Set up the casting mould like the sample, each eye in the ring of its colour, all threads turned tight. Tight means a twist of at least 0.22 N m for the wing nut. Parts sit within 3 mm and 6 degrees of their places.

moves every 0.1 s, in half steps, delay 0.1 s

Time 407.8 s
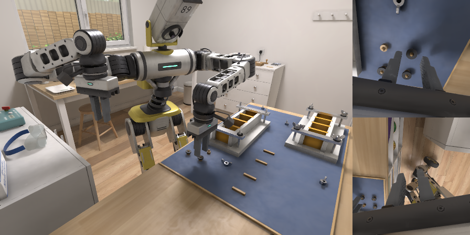C525 R442570383500600500407500536022e379538410 L519608394500600500432501427035e564542449

L500508500
hold
L500500500
L500502500
L500510500
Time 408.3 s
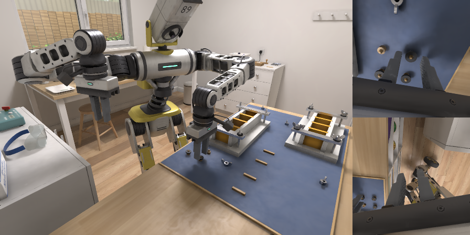C525 R442570383500600500407500536022e379538410 L519610394500600500432500427035e564544449

L500518502500502500465
L500514500
hold
hold
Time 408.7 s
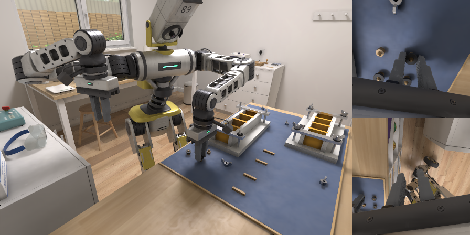C525 R442570383500600500407500536022e379538410 L519612394500600500431500427021e564545449

hold
hold
L500482502
L502460506
L509438526
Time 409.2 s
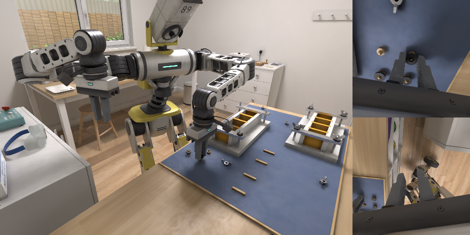C525 R442570383500600500407500536022e379538410 L519610394500600500431500427021e564544449

L519428550
L529432571e559452543
L534442585e565456553
L534446593e565458561
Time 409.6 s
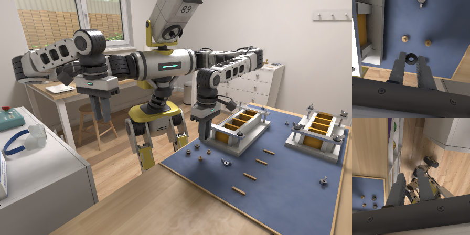C525 R442570383500600500407500536022e379538410 L524596406500600499431500427021e573536455

L534450593e561470563
L532464587e553478561
L529484575
L519506548
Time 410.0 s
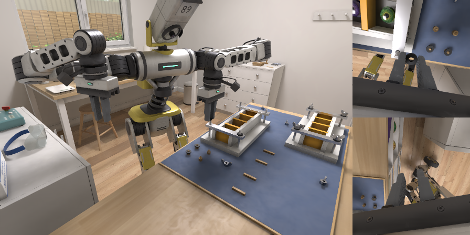C525 R442570383500600500407500536022e379538410 L530587424500600499431499427021e585529468

L510518524
L504516508
hold
hold
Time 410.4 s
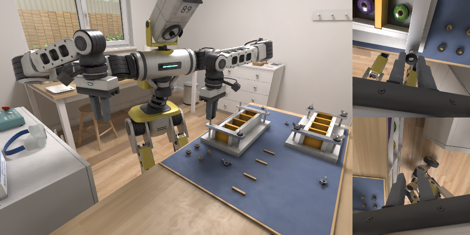C525 R442570383500600500407500536022e379538410 L532590429500600500431500427021e589529473

hold
L500504498
L500510498
L500514498
L500518500
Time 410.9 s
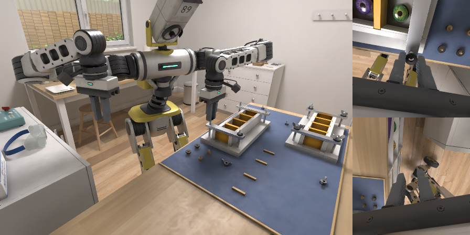C525 R442570383500600500407500536022e379538410 L532591429500600500431500427021e589530473

L500522500
L500528500
L500518500
hold
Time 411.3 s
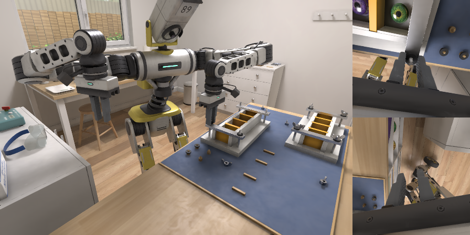C525 R442570383500600500407500536022e379538410 L532596429500600500431500427021e589532472

L500500500
hold
L500500500500500500511
hold
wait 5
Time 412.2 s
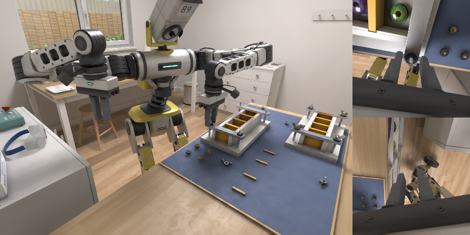C525 R442570383500600500407500536022e379538410 L532596429500600500431500427032e589533472

hold
L500482500
L498464498
L490456490
L480460480
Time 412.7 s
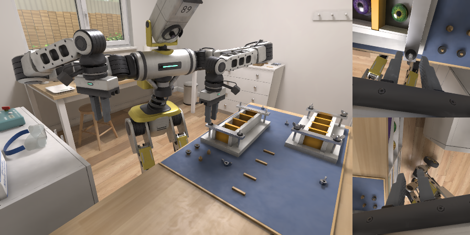C525 R442570383500600500407500536022e379538410 L531590428500600500431500427032e589530472

L471478467
L463506459500500500503
L461540457
L463568461
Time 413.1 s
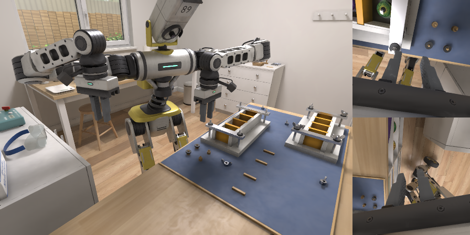C525 R442570383500600500407500536022e379538410 L524590420500600500431500427035e582530464

L467582463
L469580465
L478566478
L490548490
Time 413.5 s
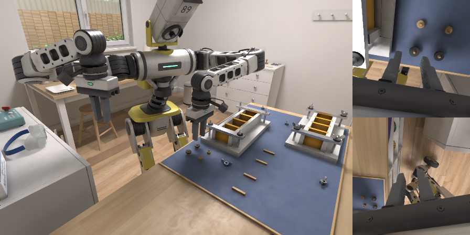C525 R442570383500600500407500536022e379538410 L518605414500600500431501427035e576537457

L498526496
hold
L500500500
hold
L500500500
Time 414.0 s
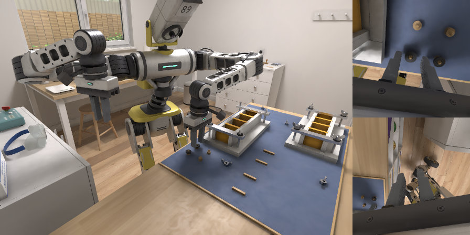C525 R442570383500600500407500536022e379538410 L518610413500600500431500427035e574541456

L500510500
L500518502500498500465
L500514502
hold
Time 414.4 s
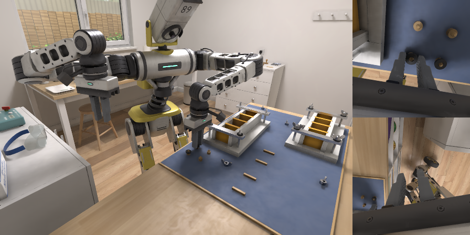C525 R442570383500600500407500536022e379538410 L518612413500600500432500427021e574542455

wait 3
L502486502
L506462504
L520434510
L536416519e531450533
